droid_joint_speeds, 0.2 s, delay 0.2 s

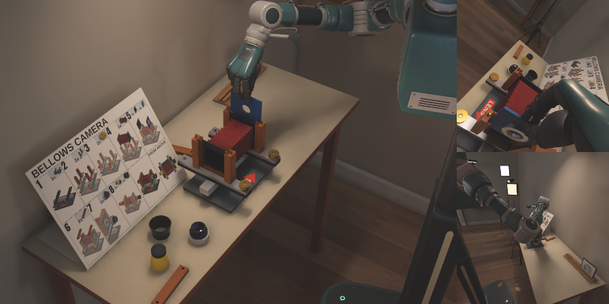R joints 33 45 -35 106 77 -73 -33, 489 -111 264, 1 4 -100, 33 94 4, 0, tips 15 40 124, 24 54 126, 6 54 125, -10 43 56, -22 42 51. Torso joints 882. Base. Camera 185 1232 1293, 19 -72 -67, -97 -26 0

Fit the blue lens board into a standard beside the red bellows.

[-0.13, -0.05, -0.06, -0.16, -0.07, 0.17, -0.18, 1.00, 0.000, 0.000, 0.000, 0.000, 0.000, 0.000, 0.000, 0.000, 0.000, 0.000, 0.000, 0.000, 0.000, 0.000, 0.000, 0.000, 0.000, 0.000, 0.00]
